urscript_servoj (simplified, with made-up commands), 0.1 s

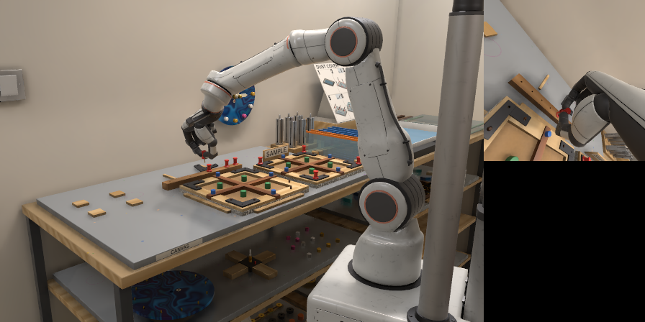R joints 9 12 101 -51 38 21, 686 -187 943, -2 -34 -94, 95 -30 8, 0, tips 24 51 154, 26 78 156, 9 62 91, -14 59 81, -31 59 73. Torso joints 380. Base. Camera -116 979 1312, 48 -84 -26, -87 -49 -1
servoj([0.1612, 0.2039, 1.7653, -0.8825, 0.6577, 0.3646])
rq_move(255)
set_thumb([0.024, 0.051, 0.154])
set_index([0.026, 0.078, 0.156])
set_middle([0.009, 0.062, 0.091])
set_ring([-0.014, 0.059, 0.081])
set_little([-0.031, 0.059, 0.073])
set_torso([0.380])
set_base([0.000, 0.000, 0.0000])

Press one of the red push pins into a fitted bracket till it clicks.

servoj([0.0557, 0.1832, 1.8129, -0.9620, 0.7065, 0.5015])
set_thumb([0.025, 0.059, 0.151])
set_index([0.027, 0.070, 0.152])
set_middle([0.009, 0.064, 0.089])
set_ring([-0.015, 0.061, 0.079])
set_little([-0.030, 0.059, 0.072])
set_base([0.000, 0.000, -0.0001])
